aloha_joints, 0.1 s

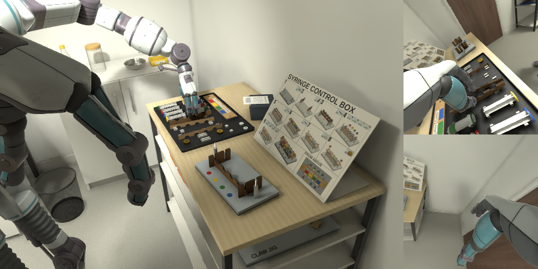R joints 76 68 -35 120 -109 96 -139, 591 -364 534, 0 0 -100, 100 0 0, 119, tips 21 -14 152, 30 130 154, 6 130 155. L joints 45 85 -66 83 134 -48 -89, 489 628 64, 0 0 -100, -53 85 0, 14, tips 21 -41 153, 34 -75 155, 9 -75 154. Torso joints 556. Base. Camera 770 -581 729, -16 82 -54, 99 15 -7
[0.786, 1.479, -1.159, 1.447, 2.345, -0.843, -1.549, 0.11, 0.021, -0.041, 0.153, 0.034, -0.075, 0.155, 0.009, -0.075, 0.154, 1.322, 1.181, -0.615, 2.086, -1.901, 1.671, -2.434, 1.00, 0.021, -0.014, 0.152, 0.030, 0.130, 0.154, 0.006, 0.130, 0.155, 0.556, 0.000, 0.000, 0.000]

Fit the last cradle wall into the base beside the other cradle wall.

[0.766, 1.453, -1.161, 1.420, 2.352, -0.827, -1.576, 0.11, 0.021, -0.041, 0.153, 0.034, -0.075, 0.155, 0.009, -0.075, 0.154, 1.322, 1.182, -0.615, 2.086, -1.901, 1.671, -2.434, 1.00, 0.021, -0.014, 0.152, 0.030, 0.130, 0.154, 0.006, 0.130, 0.155, 0.556, 0.000, 0.000, 0.000]
